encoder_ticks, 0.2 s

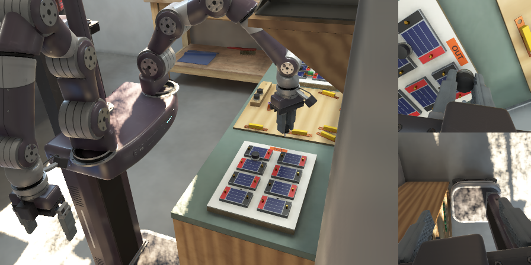R joints 80 -5 29 129 0 29 -1, 101 -422 158, 0 1 -100, -99 -17 0, 94. L joints 3 31 21 86 -2 41 138, 495 216 117, 0 2 -100, 64 77 2, 24. Torso joints 730. Base. Camera 680 -792 782, -37 75 -56, 91 40 -7
2962,1986,2372,3511,2053,2375,2042,94,2083,2398,2291,3027,2028,2520,3624,24,730,0,0,2048

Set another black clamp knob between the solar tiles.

2962,1986,2372,3511,2054,2376,2041,94,2009,2451,2272,2965,2043,2546,3800,12,730,0,0,2048
